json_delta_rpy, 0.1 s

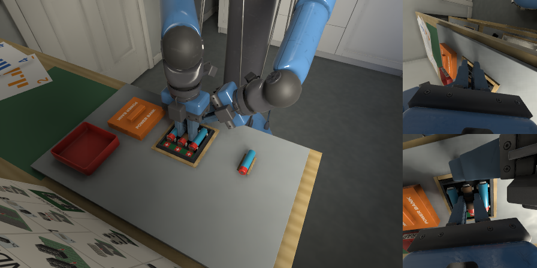R 477 14 37, 1 0 -100, 8 100 0, 21. L 413 22 37, 3 -79 -61, 13 61 -78, 13. Base. Camera 850 211 501, -61 -26 -75, -39 92 0

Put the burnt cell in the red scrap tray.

{"right": {"position": {"x": 0.2, "y": 0.1, "z": -0.4}}, "left": {"grip": 0.15}}
